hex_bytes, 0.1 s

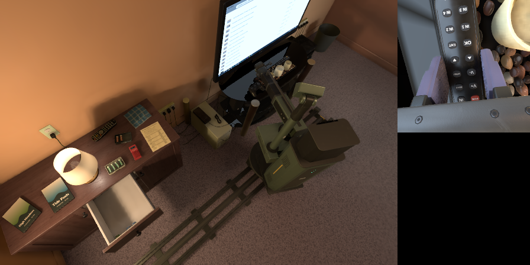R 593 1469 1403, 39 86 32, 63 0 -77, 42. Base. Camera 2093, 1 88 47, 100 -1 0

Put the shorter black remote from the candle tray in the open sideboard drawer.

82A7FF7BB800800800A9B800800800
